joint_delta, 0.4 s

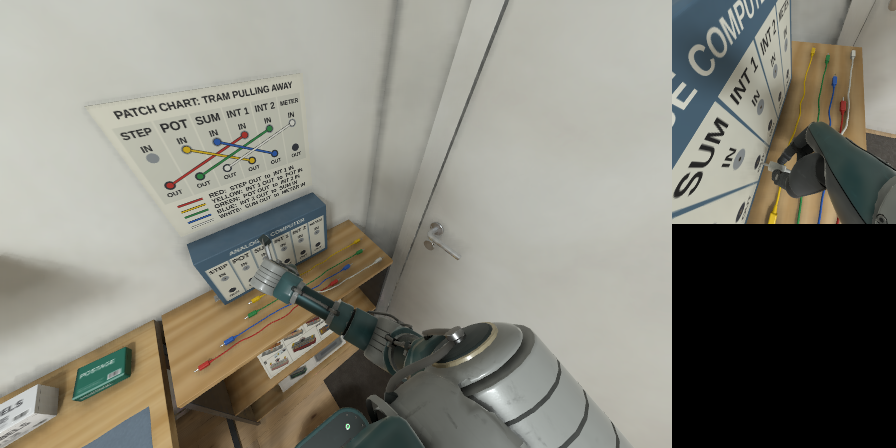R joints 17 12 -31 94 -7 -88 135, 555 -80 66, 53 36 -77, 2 -91 -42, 1, tips 16 34 125, 16 57 126, 6 45 63, -10 43 56, -22 41 51. Torso joints 859. Base. Camera 105 -28 734, 59 -38 -71, -54 -84 0

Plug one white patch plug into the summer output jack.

R513494502480501507496499t501510497i501491498m500500500r500500500l501499501 B500500500
